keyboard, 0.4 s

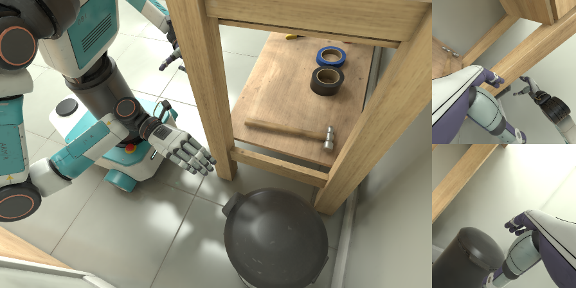R -113 555 303, 53 74 -41, 59 -67 -45, 93, tips 15 -10 122, 21 103 119, 4 105 123, -13 106 120, -28 101 98. L -196 542 635, -40 0 -92, -92 0 40, 93, tips 15 10 122, 24 -103 119, 6 -105 123, -8 -31 78, -19 -32 71. Camera 1018, -11 84 53, 99 13 0

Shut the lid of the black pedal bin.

esc
